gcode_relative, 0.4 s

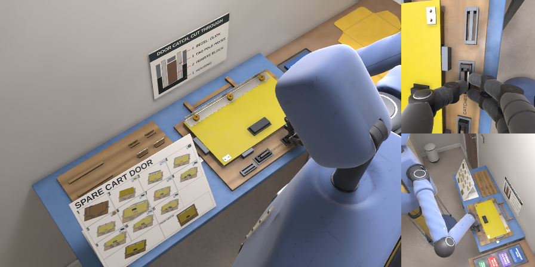R 334 -573 44, 22 -7 -97, -94 25 -23, 0, tips 0 -12 176, 15 10 178, -15 10 178. Base. Camera 17 407 1402, 36 -46 -81, -79 -62 1

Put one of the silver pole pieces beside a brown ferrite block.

G91 G1 X-0.3 Y-0.2 Z2.7 A0.0 B0.0 C0.0 S9.3
M100 (thumb) 0.0 -6.6 0.8
M100 (index) 0.0 7.3 0.0
M100 (middle) 0.0 6.6 0.4
